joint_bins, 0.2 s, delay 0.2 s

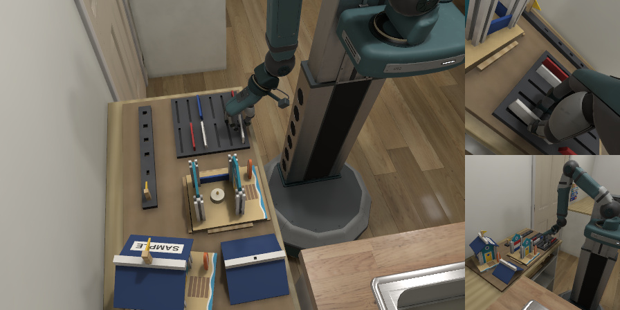R joints 89 48 136 -36 3, 81 -389 917, 3 8 -100, -2 -100 -8, 3, tips 15 37 124, 21 55 125, 4 55 126. Torso joints 807. Base. Camera 716 -543 1741, -54 11 -83, 19 98 1

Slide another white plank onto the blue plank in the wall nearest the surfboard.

125 116 124 151 158 0 128 128 128 128 128 128 128 128 128 128 128 128 128
